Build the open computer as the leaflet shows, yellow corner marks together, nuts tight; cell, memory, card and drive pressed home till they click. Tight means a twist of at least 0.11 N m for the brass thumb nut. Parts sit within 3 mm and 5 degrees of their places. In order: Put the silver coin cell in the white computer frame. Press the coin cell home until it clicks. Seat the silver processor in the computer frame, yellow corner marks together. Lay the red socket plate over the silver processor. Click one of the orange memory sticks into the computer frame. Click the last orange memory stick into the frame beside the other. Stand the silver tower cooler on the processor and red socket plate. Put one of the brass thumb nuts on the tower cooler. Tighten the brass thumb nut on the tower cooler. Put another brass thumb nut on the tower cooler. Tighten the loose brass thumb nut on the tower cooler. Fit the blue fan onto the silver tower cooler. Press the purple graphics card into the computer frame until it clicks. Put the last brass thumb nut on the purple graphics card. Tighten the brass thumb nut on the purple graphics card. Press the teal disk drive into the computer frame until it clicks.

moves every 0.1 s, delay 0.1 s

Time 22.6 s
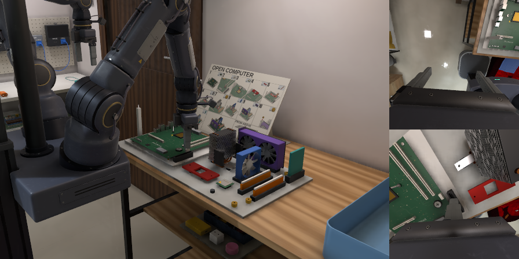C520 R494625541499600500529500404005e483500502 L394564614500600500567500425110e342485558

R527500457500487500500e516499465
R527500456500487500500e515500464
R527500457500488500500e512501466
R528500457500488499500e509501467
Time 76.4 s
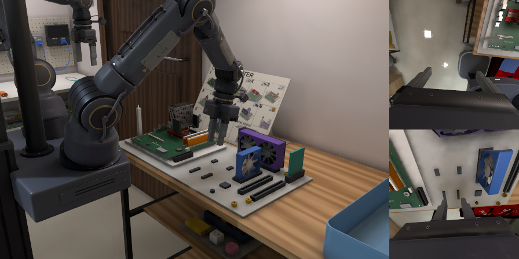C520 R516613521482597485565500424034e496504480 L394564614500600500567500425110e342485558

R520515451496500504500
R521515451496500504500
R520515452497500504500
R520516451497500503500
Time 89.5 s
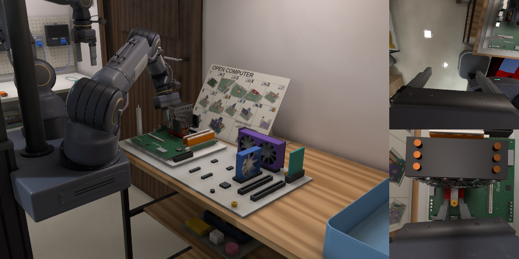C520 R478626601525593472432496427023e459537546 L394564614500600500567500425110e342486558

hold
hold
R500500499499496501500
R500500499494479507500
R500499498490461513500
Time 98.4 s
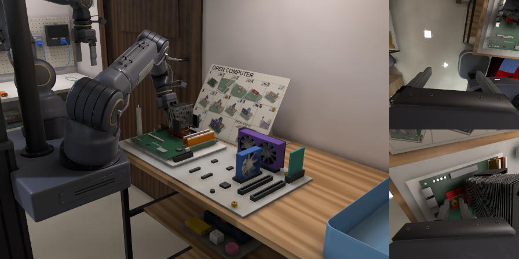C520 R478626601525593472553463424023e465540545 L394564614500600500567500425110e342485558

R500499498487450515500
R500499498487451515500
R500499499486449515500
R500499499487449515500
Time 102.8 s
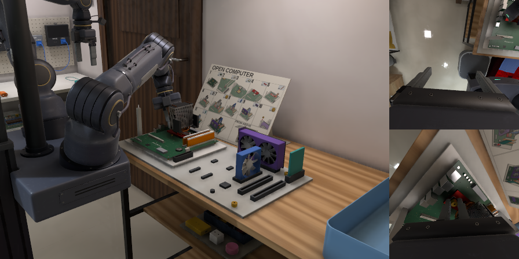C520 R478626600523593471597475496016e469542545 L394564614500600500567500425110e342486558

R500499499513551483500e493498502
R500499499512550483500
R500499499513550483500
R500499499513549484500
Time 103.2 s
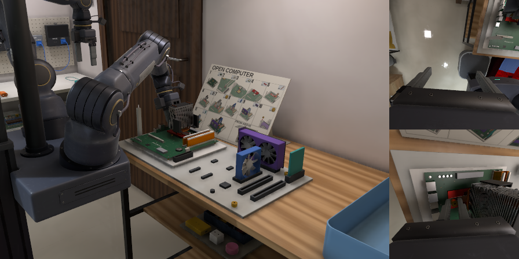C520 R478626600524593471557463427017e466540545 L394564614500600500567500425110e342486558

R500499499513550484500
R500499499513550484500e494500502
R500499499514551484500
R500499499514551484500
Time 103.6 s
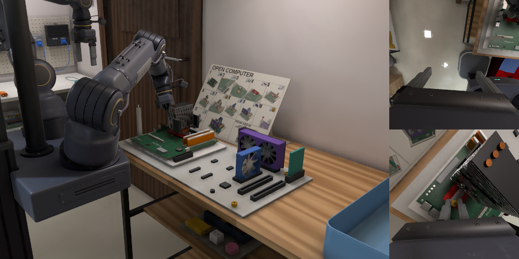C520 R478626600525593471482475405016e462539546 L394564614500600500567500425110e342486558

R500499499512546486500
R500499499508528491500
R500499499503510497500
hold
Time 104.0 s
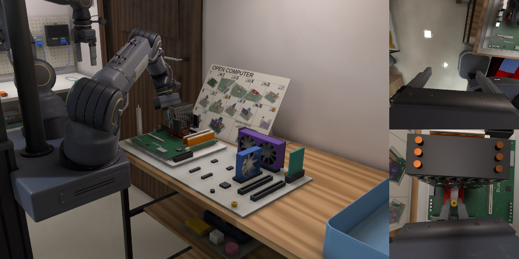C520 R478626600525593472432496426015e459538546 L393564614500600500567500425110e342486558

hold
R500499499500499500510
R500499499500499500508
R500499499500500501500
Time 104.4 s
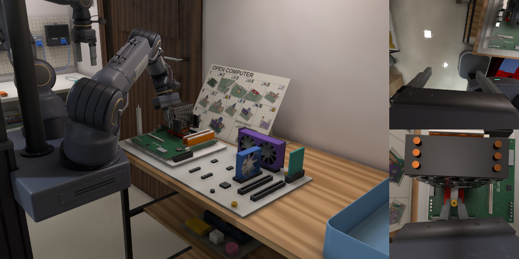C520 R478626600525593472432496427015e459538546 L394564614500600500567500425110e342486558

hold
hold
hold
R499499499497488503500
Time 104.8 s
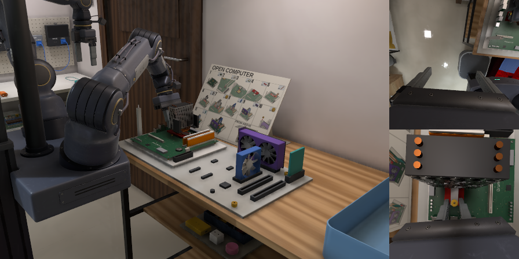C520 R479626601524593472432495427023e460538546 L394564614500600500567500425110e342486558

R499499499492468509500
R500500498488455514500
R501500498487451515500
R501499499487450515500
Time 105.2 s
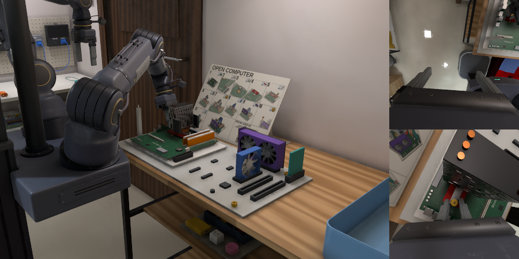C520 R478626601525593472477477405023e461538546 L394564614500600500567500425110e342486558

R500499499487449516500e511505498
R499499499487450515500
R500500498486450515500
R500499499486450515500
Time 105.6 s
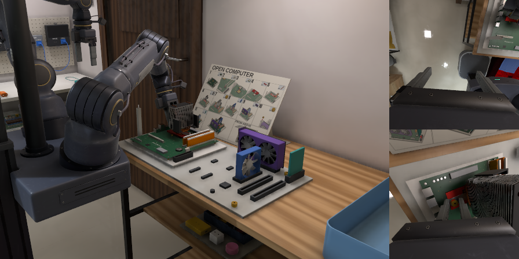C520 R478626601525593472554463424023e465540545 L394564614500600500567500425110e342486558

R500499499487451515500
R500499499487449516500
R500500498487450516500
R500499498487450515500e508506499
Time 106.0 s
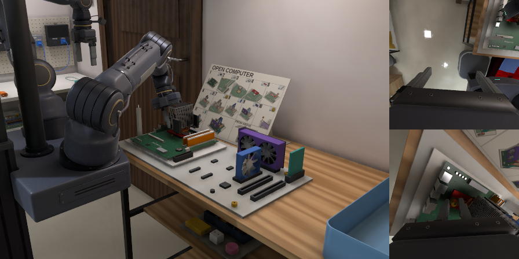C520 R478626601524593472597475501023e468542545 L394564614500600500567500425110e342486558

R500499499487450515500
R500499499487450516500
R500499499487449516500
R500499499487449515500
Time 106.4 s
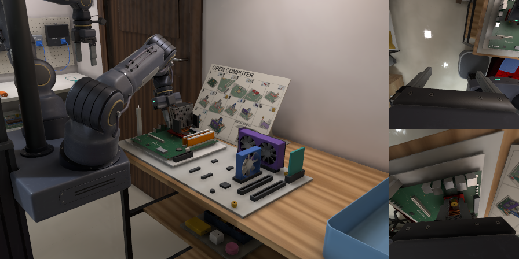C520 R478626601524593471577500564023e470543544 L394564614500600500567500425110e342486558

R500500498487450515500
R500500499487450515500
R500499499487449516500e506507499
R499499499487450515500
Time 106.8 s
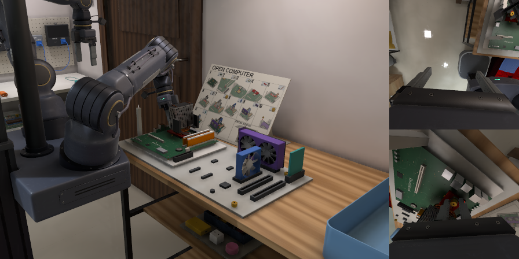C520 R478626601524593471511527596023e472545544 L394564614500600500567500425110e342486558

R500499498487449515500
R500499499487451515500
R500499499487451515500
R500499499487450516500
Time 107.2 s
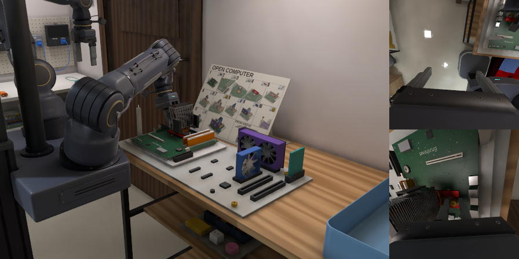C520 R478626601524592471436538567023e473547544 L394564614500600500567500425110e342486558

R500499499487450516500
R500500499490462512500e504506498
R500500498496482505500
hold
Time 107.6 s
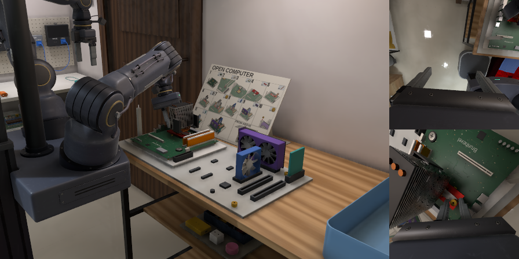C520 R478626601524593471405528510023e475548543 L394564614500600500567500425110e342486558

R500499499500500500500
R500499499500500500477
hold
hold
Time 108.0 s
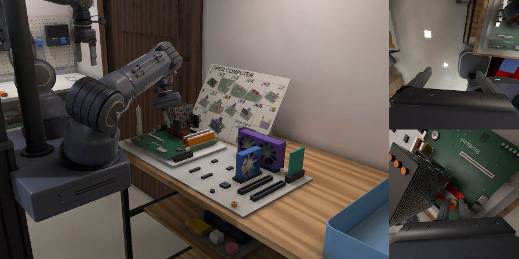C520 R478626601525593471404528508023e475549543 L394564614500600500567500425110e342486558

hold
hold
hold
R500499499503511497500
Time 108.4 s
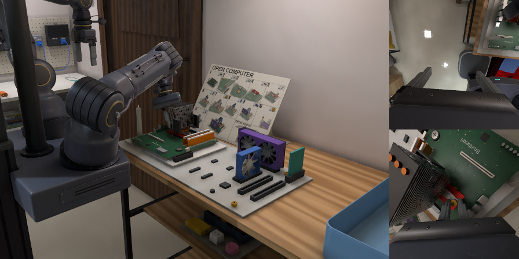C520 R478626601524593471404528508016e475549543 L394564614500600500567500425110e342486558

R500499499508531491500
R500499499511544486500
R500499499512548484500
R500499499513549483500
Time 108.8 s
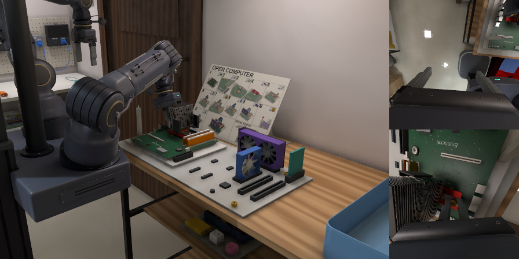C520 R479626601523593471424536555017e475548543 L394564614500600500567500425110e342486558

R499499499513548484500e497497501
R499499499513548485500
R499499499513549485500
R499499499512549485500
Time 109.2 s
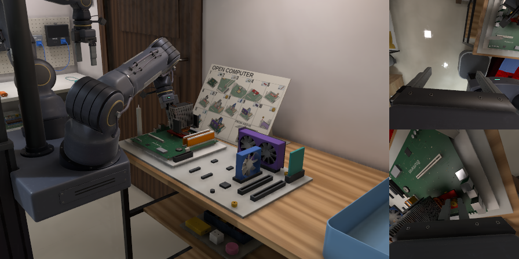C520 R479626600524593472491531594016e473546544 L394564614500600500567500425110e342485558

R499499499513548485500
R499499499513548485500e498498500
R499499499512547486500
R499499499513549486500
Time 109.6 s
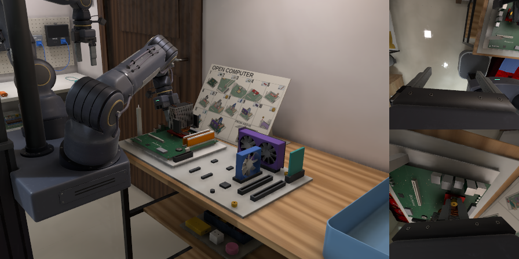C520 R479626600525593472562508578015e471544544 L394564614500600500567500425110e342485558

R499499499513549485500
R500499499513549484500
R500499499514548484500
R500499499514548483500
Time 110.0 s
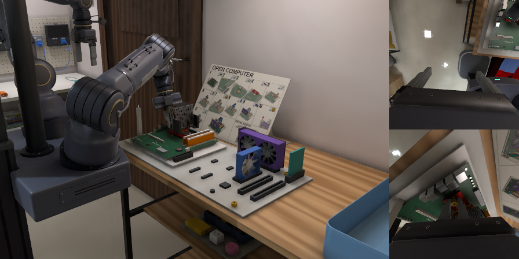C520 R478626600523593471597481515016e469543545 L394564614500600500567500425110e342485558

R500499499513548484500e495497501
R500499499512548484500
R500499499512548484500
R500499499513549484500
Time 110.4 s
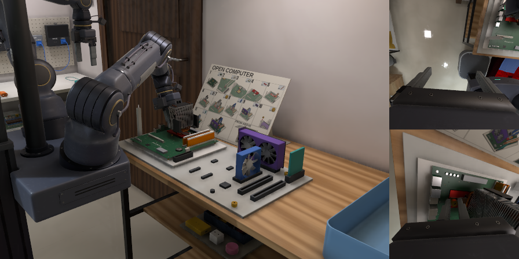C520 R478626600523593472575464445017e467541545 L394564614500600500567500425110e342486558

R500499499513549484500
R500499499512548485500
R500499499513549484500e494500503
R500499499513549484500
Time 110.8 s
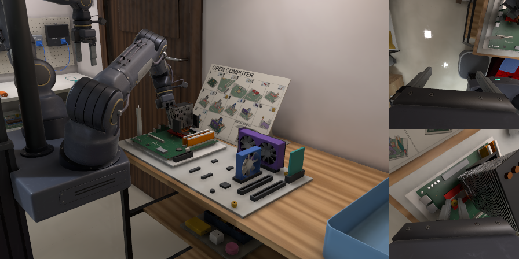C520 R478626601524593471499471404016e463539546 L394564614500600500567500425110e342486558

R500499499513549485500
R500499499513548485500
R500499499513548485500
R500499499513548485500
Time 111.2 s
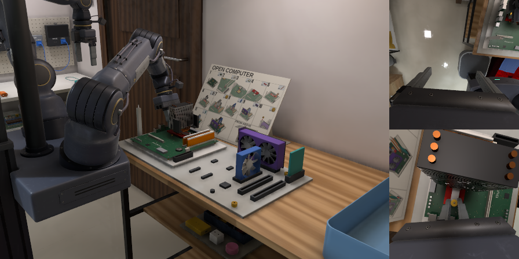C520 R478626601525593472437493423015e460538546 L394564614500600500567500425110e342485558

R500499499513549485500
R500499499510538488500
R500499499506518493500
hold
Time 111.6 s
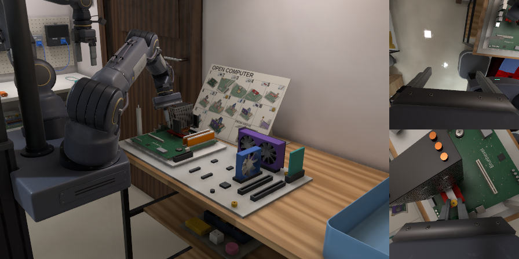C520 R478626601523593471405515474015e457538547 L394564614500600500567500425110e342485558

hold
R500499499501500498510
R500499499501500498508
hold
hold
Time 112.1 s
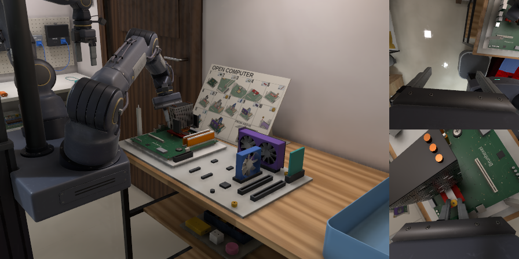C520 R478626600523593471405516474020e457537547 L394564614500600500567500425110e342485558

R500499499500500499500
hold
R500500499499497501500
R500500499495479506500
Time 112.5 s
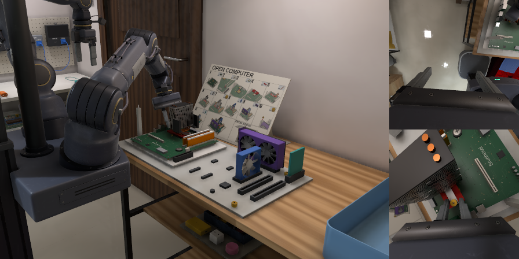C520 R478626601524593471405517474023e457538547 L394564614500600500567500425110e342485558

R500499499490460512500e510503499
R500499499487451515500
R501499498487452515500
R500499498487450515500
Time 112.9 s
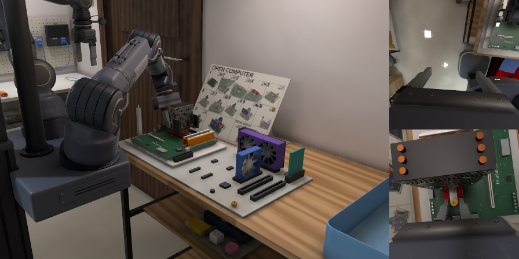C520 R478626601525593471428498431023e460538547 L394564614500600500567500425110e342486558

R500499499487450516500
R500500499487451515500
R500500499487451515500
R499499499487450516500
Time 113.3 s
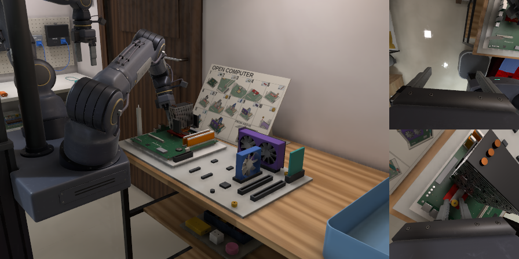C520 R479626601525593472498471404023e463539546 L394564614500600500567500425110e342486558

R500499498487450516500e511505498
R500499498487451515500
R500499499487450515500
R500500499487451515500
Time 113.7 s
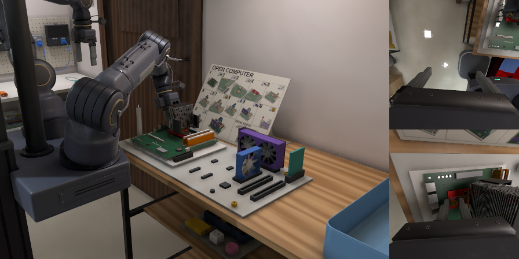C520 R478626601524593472569463438023e466541545 L394564614500600500567500425110e342486558

R500499499487451515500
R500499499487450515500
R500499499487450515500
R500499498487451515500e508506498
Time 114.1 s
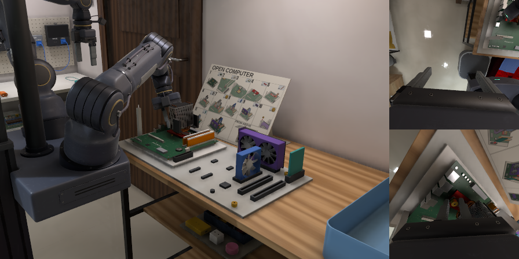C520 R478626601524593472597478511023e468542545 L394564614500600500567500425110e342486558

R500499498487450516500
R500500499487450516500
R500500499487450515500
R500499499487450515500
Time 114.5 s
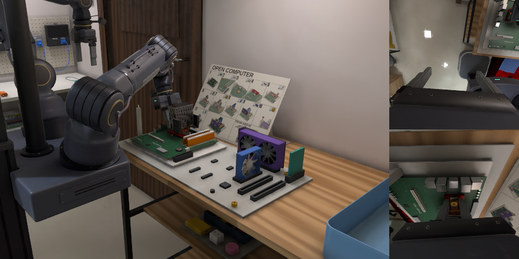C520 R478626601524593471564507576023e471544544 L394564614500600500567500425110e342485558

R499499499487450515500
R500499499488451515500
R500499498487450516500e506506498
R500499498487451515500
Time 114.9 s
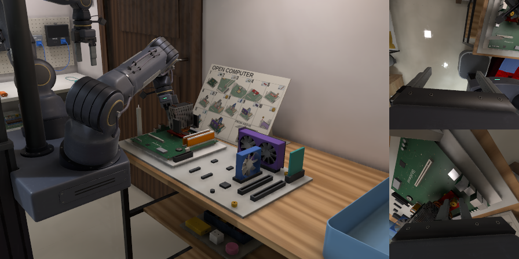C520 R478626601524593471491532594023e472546544 L394564614500600500567500425110e342485558

R500500499487451515500
R500499499487450515500
R500499499488450515500
R500499499489457514500
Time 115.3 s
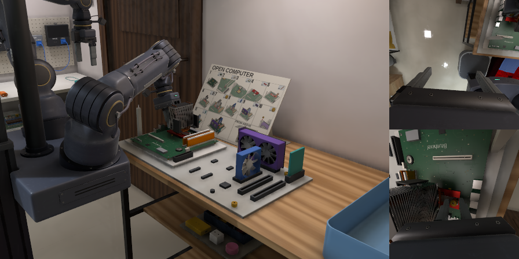C520 R478626601524592471424537553023e474548544 L394564614500600500567500425110e342486558

R500499499490464511500
R500500498492469509500e508511498
R500499498495481506500
R501499499
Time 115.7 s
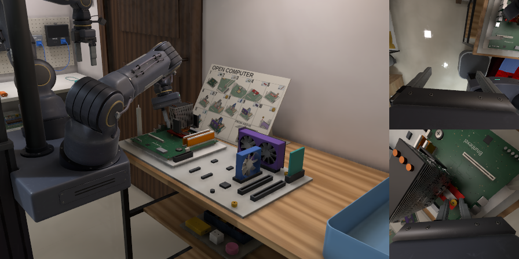C520 R478626601525592471403525497023e476550543 L393564614500600500567500425110e342486558

hold
R499500499501500500477
hold
hold
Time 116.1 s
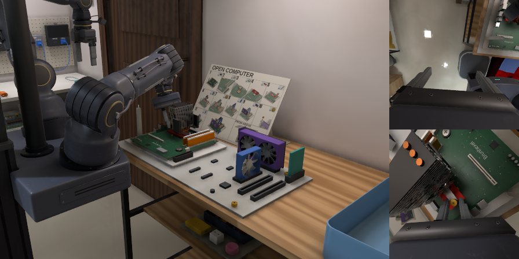C520 R478626601525593471403523491023e476551543 L393564614500600500567500425110e342486558

hold
hold
hold
R500499499501503499500
R500499499505520494500e500504501
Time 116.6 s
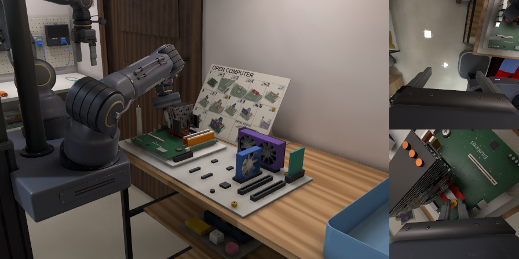C520 R478626601524593471403523491016e477551543 L394564614500600500567500425110e342486558

R500499499510539488500
R500499498512547484500
R500499498512547484500
R499499498512547484500
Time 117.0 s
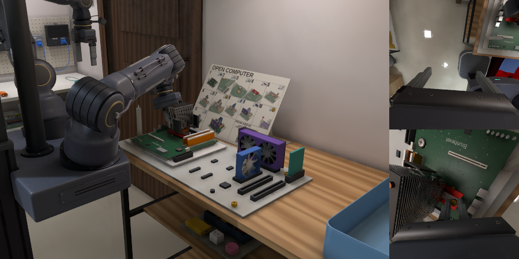C520 R478626601523593472415534540017e477550543 L394564614500600500567500425110e342486558

R499499499512548485500
R499499499512549485500e496500502
R499499499512548485500
R499499499513548484500
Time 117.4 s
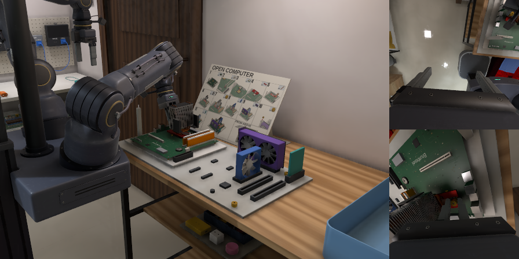C520 R479626601523593471472535590016e475549543 L394564614500600500567500425110e342486558

R499499499513548485500
R499499499513548486500e499500501
R499499499513548486500
R499499499513549485500
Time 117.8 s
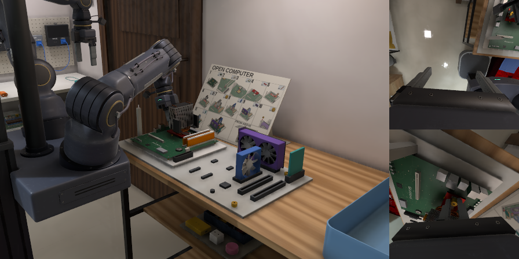C520 R479626601524593472546515588016e474547543 L394564614500600500567500425110e342486558

R499499499512548486500
R500499499513548485500
R500499499513548484500
R500499499513547484500e497497501
